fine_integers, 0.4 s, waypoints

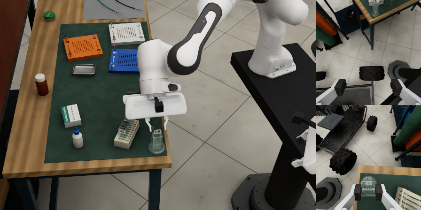R 718 94 100, 8 70 -71, 99 -12 -1, 24. L 403 385 227, 52 -33 -79, -61 -79 -7, 80. Camera 996 963 1080, -22 -69 -69, -96 27 3
71831,9378,9981,-18830,-16565,-7622,2402,40320,38521,22668,26826,-9570,9443,8000

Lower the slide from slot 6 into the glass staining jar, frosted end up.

71821,9397,8893,-18828,-16571,-7630,1616,40327,38538,22662,26825,-9570,9443,8000
